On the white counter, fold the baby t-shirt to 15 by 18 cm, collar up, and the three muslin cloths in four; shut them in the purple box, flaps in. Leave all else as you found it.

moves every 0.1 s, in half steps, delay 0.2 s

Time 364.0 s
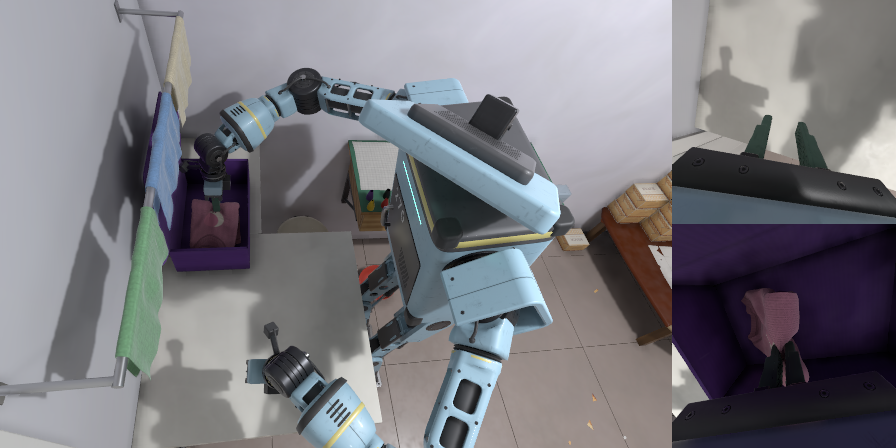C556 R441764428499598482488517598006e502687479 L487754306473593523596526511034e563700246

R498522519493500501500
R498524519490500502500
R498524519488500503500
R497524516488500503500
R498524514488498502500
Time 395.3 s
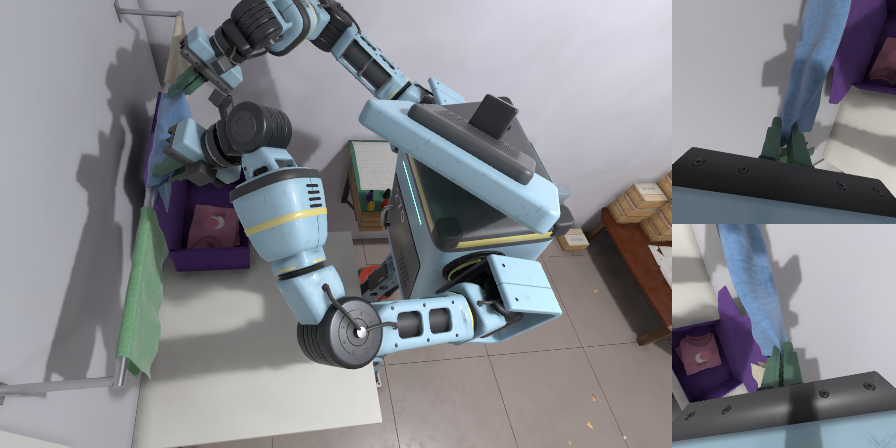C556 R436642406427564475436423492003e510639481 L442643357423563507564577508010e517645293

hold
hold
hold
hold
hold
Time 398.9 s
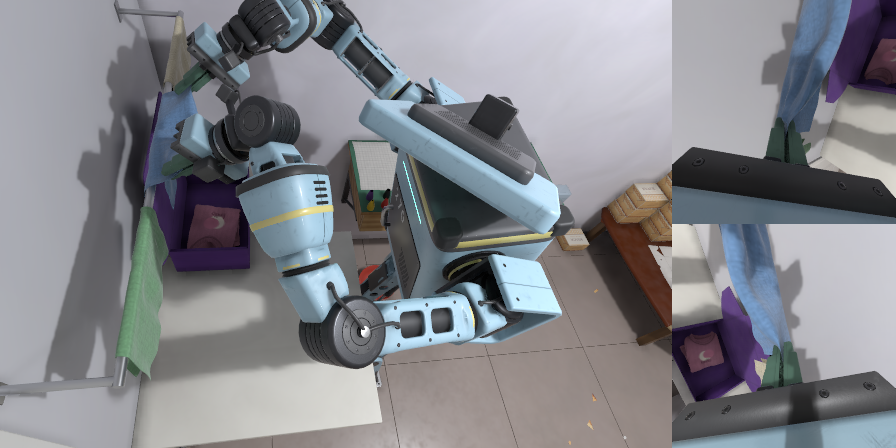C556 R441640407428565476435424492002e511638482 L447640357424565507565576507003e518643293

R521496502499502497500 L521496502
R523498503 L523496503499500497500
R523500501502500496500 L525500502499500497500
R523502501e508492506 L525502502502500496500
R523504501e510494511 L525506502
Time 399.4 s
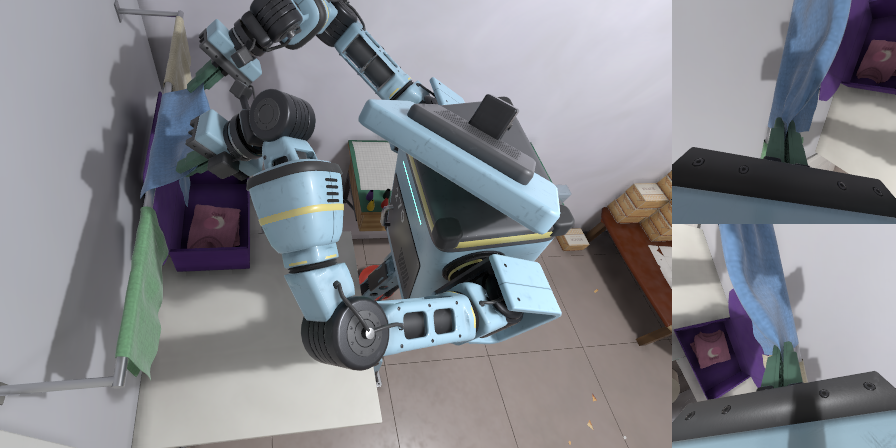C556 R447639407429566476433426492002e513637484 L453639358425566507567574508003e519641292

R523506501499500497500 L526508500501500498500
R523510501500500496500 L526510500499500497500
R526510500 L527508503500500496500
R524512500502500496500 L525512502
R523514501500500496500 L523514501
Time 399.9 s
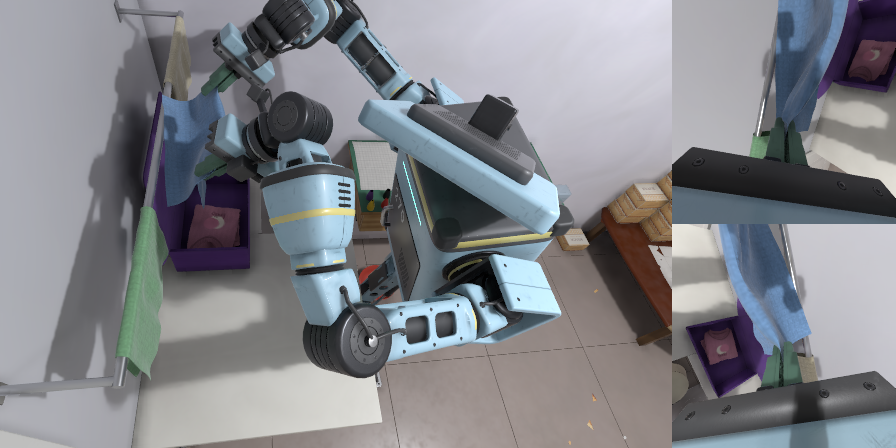C556 R454641408430568476432427492002e515636487 L460641359427568507569572508003e520642290

R522516501500500496500 L518516499500500496500
R522518501500500496500 L515516500
R520524498500500496500 L512522498502500494500
R519530497501502494500 L510530498501502494500
R519540497501504492500 L506542496501504494500
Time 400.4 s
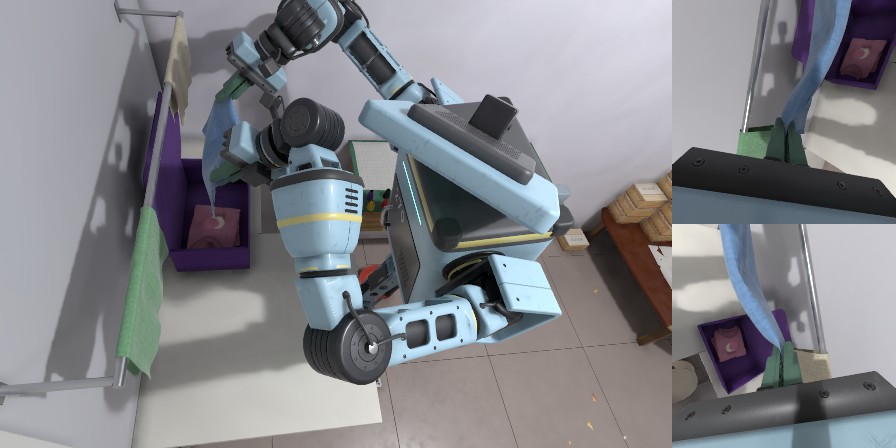C556 R460645408433570476429430492002e516637489 L465646358429570508571570508003e520644288

R517548496501506492500 L506550496501506494500
R517560496501506492500 L505558493501506492500
R517564496501508492500e495514502 L505564493500508489500
R517568496500510489500e494512499 L505568493500510489500
R518568495500510489500e492514499 L506568496499510491500
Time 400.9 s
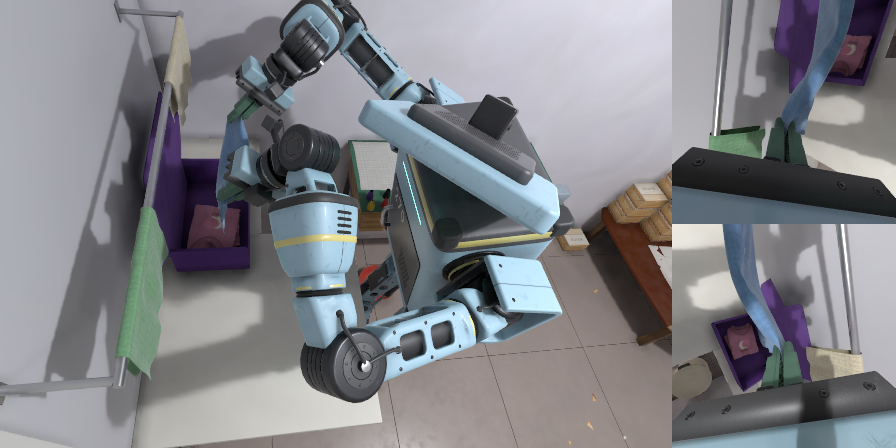C556 R464659407437575481424435495002e515641490 L467660357435575512576565505003e519652283

R522574494500510489500e488520497 L504574495500510489500
R524568495499510491500e489518495 L503568497500510489500
R527570494500512489500e487516494 L503570499500512489500
R529570493499514487500e485516489 L503570499500516489500
R532570492499516487500e484516487 L503572499498518488500
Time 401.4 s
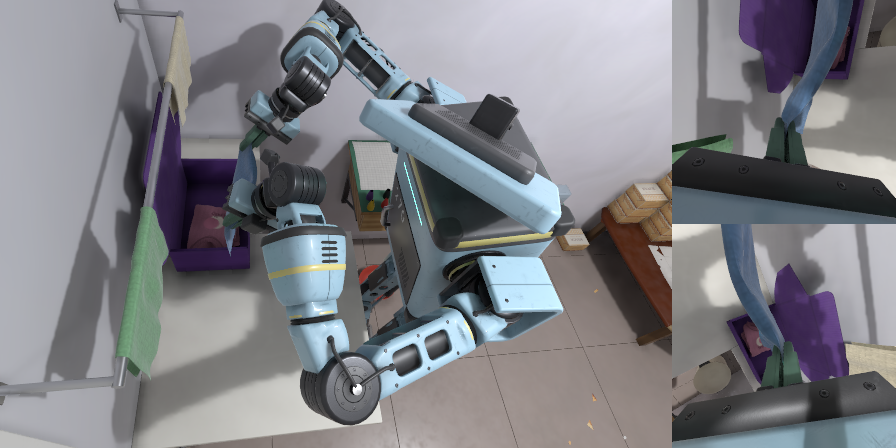C556 R470678406442581487419442503002e512645488 L468679356444581518582557497003e520663278

R536574492499518487500e481518483 L503576499498518488500
R538578492497522486500e478522480 L502578501497520486500
R538578492497524486500e479524478 L502578501497522486500
R540576493497524486500e478526475 L500576500497524486500
R541576491497522486500e480528476 L503574499497524486500
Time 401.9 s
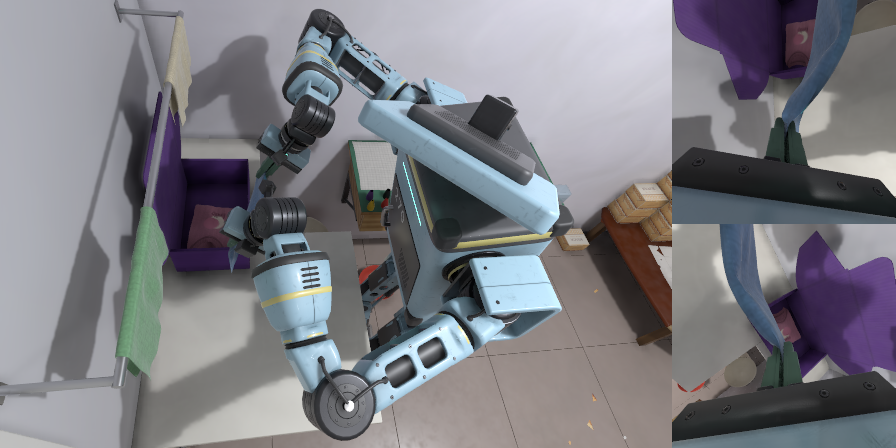C556 R479698404451587495414453520002e507650483 L468699356458587525586547481003e521674275

R541580491496522485500e478534475 L503580499495522487500
R537566490494522489500e482530477 L502566501496522489500
R539568491495522487500e482536477 L504570502495522487500
R540566489494522489500e484538476 L505566504494522489500
R540566487494522489500e486540477 L506564507494522489500
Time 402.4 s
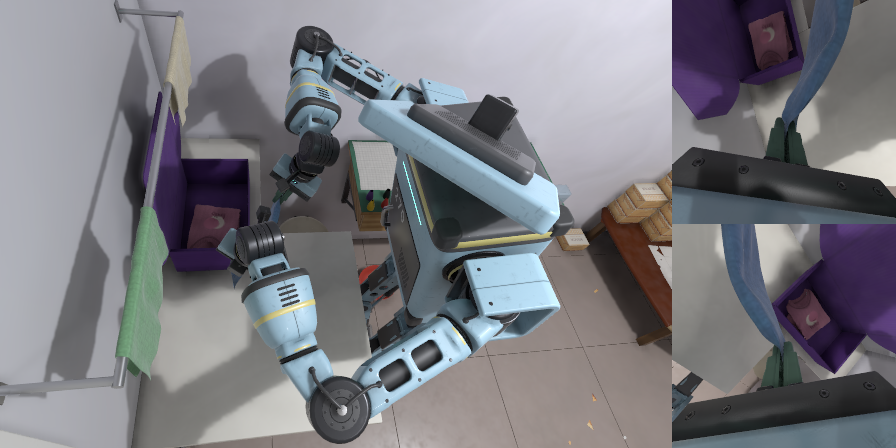C556 R490718401461592501415464539002e501659477 L469719356475592529585536461003e521683275

R542566488492524488500e486542477 L507566509494524489500
R542562488492524488500e486544477 L507564509491524490500
R542562488492524488500e488546477 L507564509491524490500
R536556487493522491500e492544479 L504556511493522491500
R532554487494520493500e497542481 L504552511494520493500
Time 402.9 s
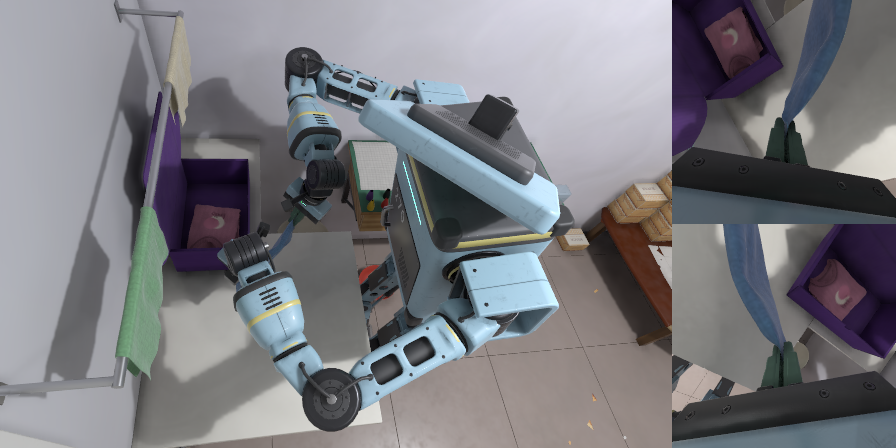C556 R501735398472596502423476559002e497670470 L471736359491596527577524441003e520690281

R524550491494516493500e499540487 L505550509494516493500
R518544493494514493500e499534491 L503544508496514494500
R513542495496510494500e500532496 L502544505496510494500
R504534495496508498500e502526496 L498534506496508498500
R503532497496506498500e503522499 L497528503496506498500
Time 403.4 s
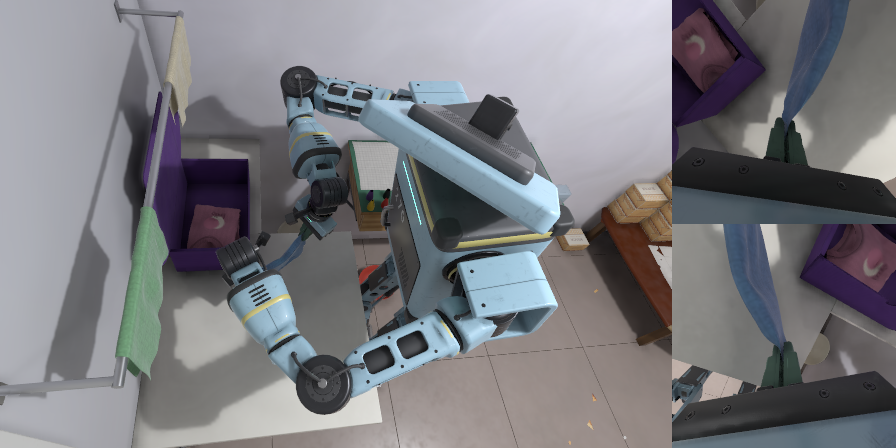C556 R507748395478598501431483571002e497681467 L472749361501597523569516429003e518695287

R503532497497506497500e503522499 L499532502497504497500
R502526496e503518499 L498526504498504499500
R501520498498502499500e504514500 L497522503
R502512501e502508501 L497512501
Re500504500 L498504499
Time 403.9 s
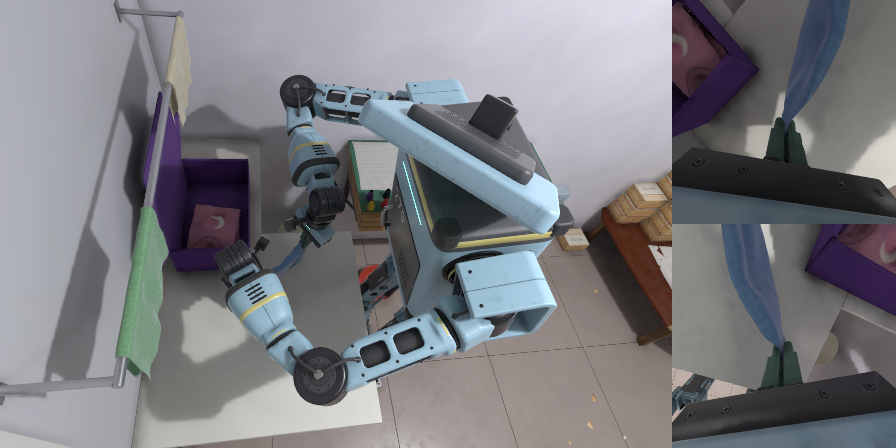C556 R507755394479598500434486574002e498686467 L471756362502598521566514426003e518697290

L498500499500500500500
hold
L500498500
hold
hold
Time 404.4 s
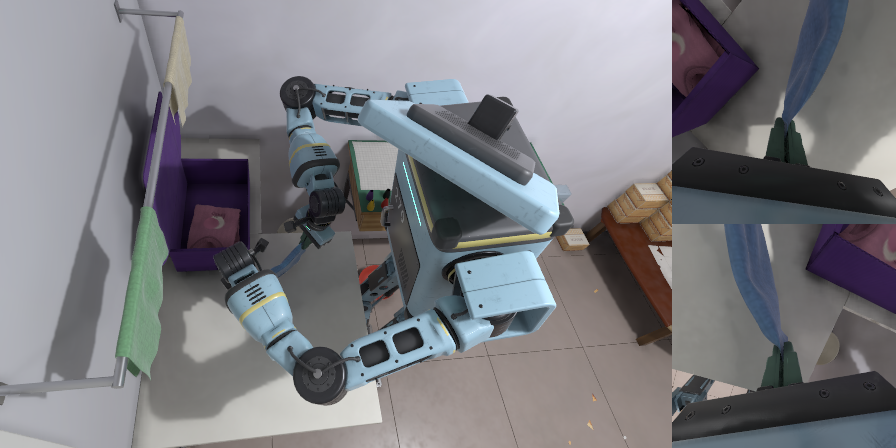C556 R507756395479598500434486574002e498686467 L471757362502598521566514426003e518698290

hold
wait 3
R501514498 L501514498
R502528496 L503528497
R505534493 L506534496
R503530493 L506530496
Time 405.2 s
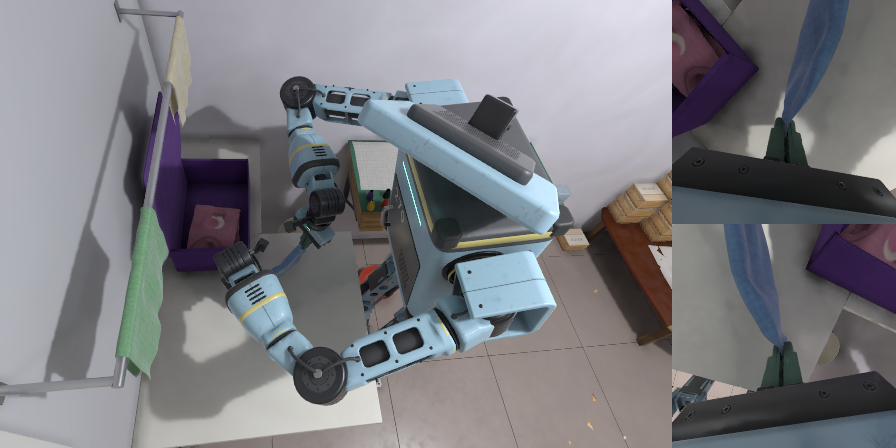C556 R508758394479598500434486574002e498688466 L471758362502598521566514426003e518699290

R506528492 L507528494
R508526492 L509526493
R508522491e501512483 L510522491
R509518489502500501500e500510480 L509520489
R510516487503500503500e500514476 L510518487502500501500
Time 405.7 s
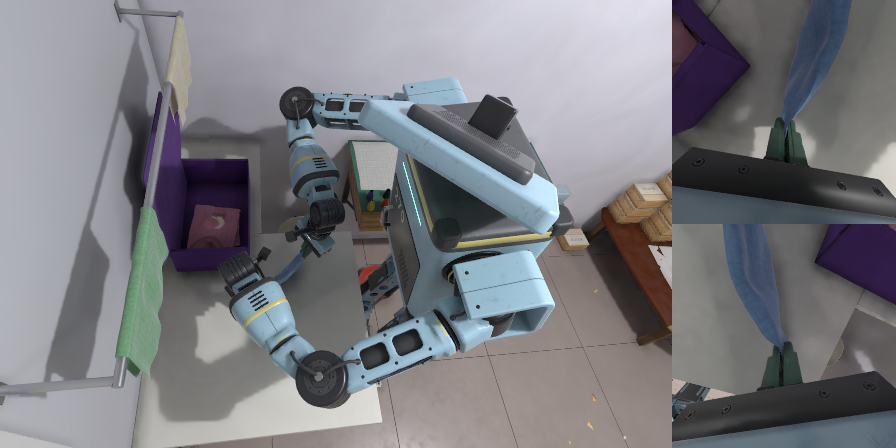C556 R509766392479598500434486574002e498693463 L473766360503598521566514426003e520703289

R513518486e498516473 L514518487503500503500
R515516485503500503500e498516469 L515516485505500504500
R515514485505500504500e499516467 L513514484505500504500
R514514482505500504500e502516466 L514514482505500504500
R514518482505500504500e502518464 L516518483505502504500
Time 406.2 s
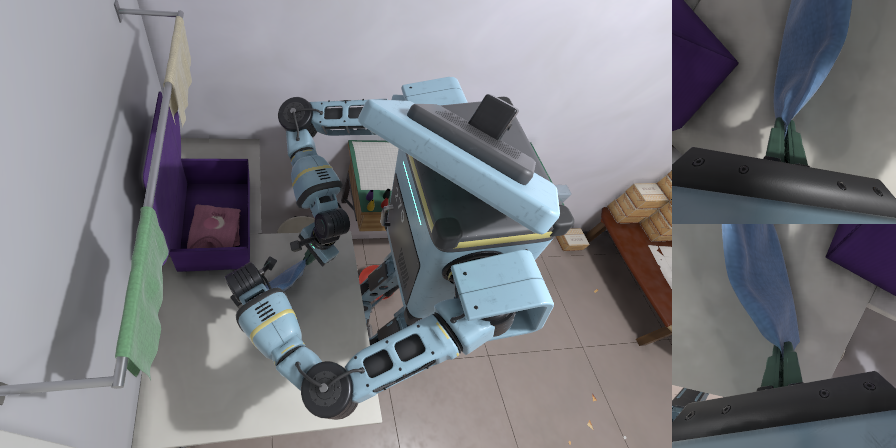C556 R512770389477597503434482573002e498697455 L476771356500597524566518427003e524705283

R516518483505500504500e502518466 L514518482505502504500
R515516485505500504500e504518467 L516518483505500504500
R516516483505500504500e504516465 L516518483
R517518481505500504500e505516463 L516516483505500504500
R516518483505500504500e507518464 L516518483507500505500
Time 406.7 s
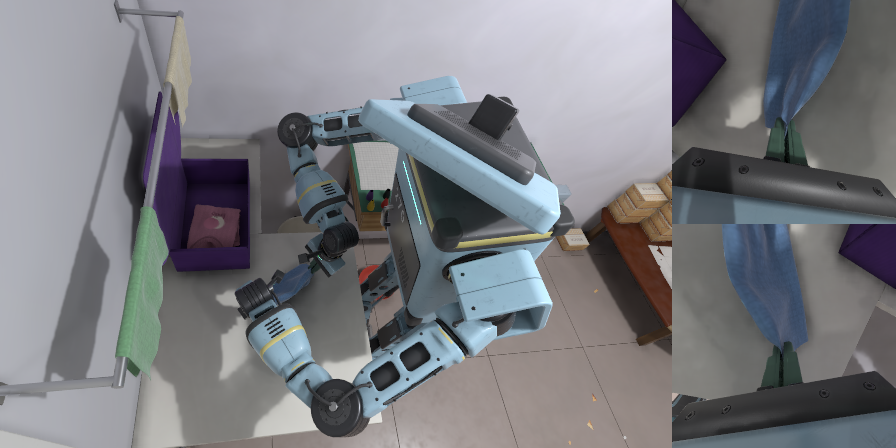C556 R516775384473596507435477572002e499702446 L480775352496596528565523427003e529708277

R516516483505500504500e507518464 L517518481507500505500
R514516482505500504500e510518463 L514516482505500504500
R514514482505500504500e510516463 L515514485505500504500
R513514486506500507500e511514464 L513514484507500505500
R514514487506500507500e513516464 L513514484507500505500
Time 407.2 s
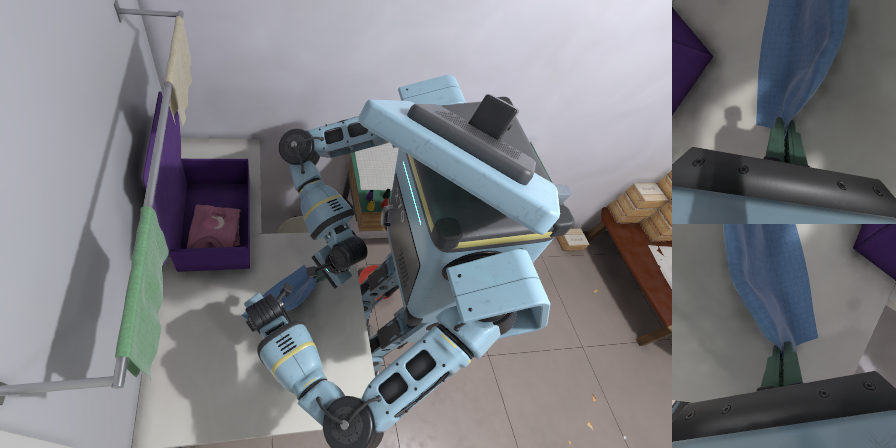C556 R521779379469595511436471571002e501706436 L484780347493594532564529429003e535710270

R513512486506500507500e512514466 L513512486506500507500
R513512486507500505500e512514466 L513512486506500507500
R512514488507500505500e514514467 L512514488507500505500
R512512488508500506500e514512467 L510512487507500505500
R510512487508500508500e514512467 L509510489508500506500
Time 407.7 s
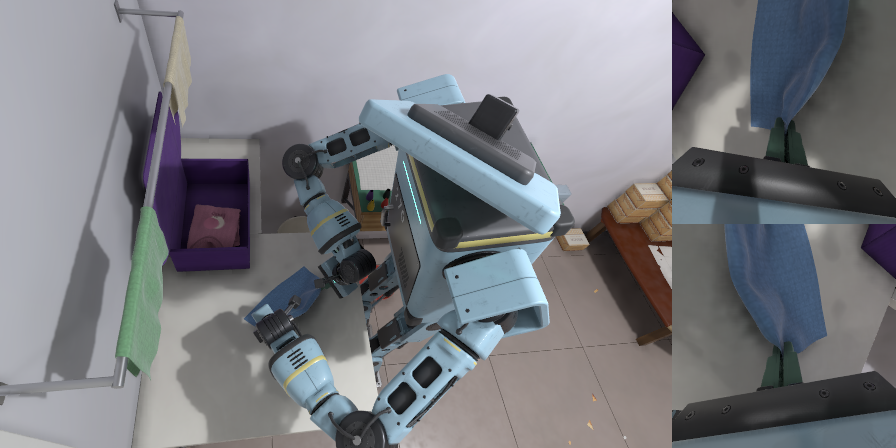C556 R524783375464592517438463569002e504710427 L488783343487592538562537431003e542711265

R509510489506500507500e516512468 L512512488508500508500
R511510490507500505500e515510470 L512512488508500508500
R508508491508500506500 L509508489506500507500
R505506493 L505506493505500504500
R501502498501500503500
